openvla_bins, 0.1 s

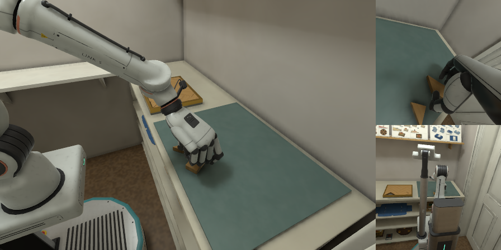R 33 112 590, 0 79 62, 83 34 -44, 27, tips 24 33 155, 23 100 157, 9 62 105, -14 57 94, -30 56 85. Base. Camera 1326, 0 -79 -61

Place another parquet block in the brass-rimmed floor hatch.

128 131 130 128 128 128 50 128 128 128 128 128 128 128 128 128 128 128 128 128 128 128 128 128 128
